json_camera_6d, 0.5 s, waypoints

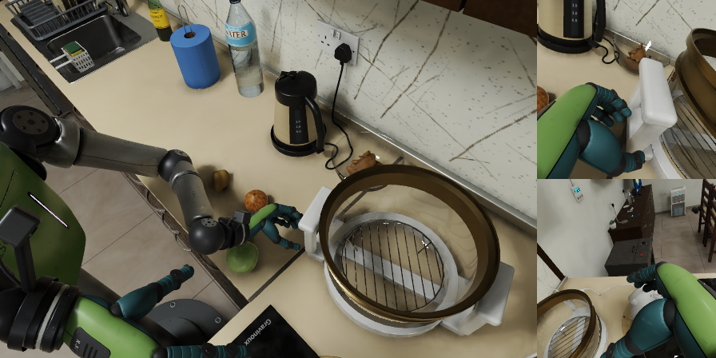R -66 149 389, 69 -4 72, 59 60 -54, 96, tips 15 -12 123, 21 106 124, 4 106 125, -13 107 122, -28 104 102. L 68 127 815, 83 49 27, -24 75 -61, 50, tips 15 -14 125, 21 -79 125, 4 -79 125, -13 -80 122, -28 -82 109. Camera 815, -11 -59 -80
{"right": {"position": [-0.066, 0.149, 0.389], "rotation": [0.411, -0.796, -0.444, 0.590, 0.604, -0.536], "gripper": 0.096, "thumb": [0.015, -0.012, 0.123], "index": [0.021, 0.106, 0.124], "middle": [0.004, 0.106, 0.125], "ring": [-0.013, 0.107, 0.122], "little": [-0.028, 0.104, 0.102]}, "left": {"position": [0.068, 0.127, 0.815], "rotation": [0.504, -0.444, -0.741, -0.243, 0.750, -0.615], "gripper": 0.050, "thumb": [0.015, -0.014, 0.125], "index": [0.021, -0.079, 0.125], "middle": [0.004, -0.079, 0.125], "ring": [-0.013, -0.080, 0.122], "little": [-0.028, -0.082, 0.109]}}

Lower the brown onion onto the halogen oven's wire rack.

{"right": {"position": [-0.066, 0.149, 0.390], "rotation": [0.411, -0.796, -0.444, 0.589, 0.604, -0.537], "gripper": 0.096, "thumb": [0.015, -0.012, 0.123], "index": [0.021, 0.106, 0.124], "middle": [0.004, 0.106, 0.125], "ring": [-0.013, 0.107, 0.122], "little": [-0.028, 0.104, 0.102]}, "left": {"position": [0.051, 0.083, 0.829], "rotation": [0.588, -0.173, -0.790, -0.564, 0.613, -0.554], "gripper": 0.088, "thumb": [0.015, 0.006, 0.125], "index": [0.021, -0.098, 0.126], "middle": [0.004, -0.099, 0.125], "ring": [-0.013, -0.100, 0.122], "little": [-0.028, -0.100, 0.105]}}
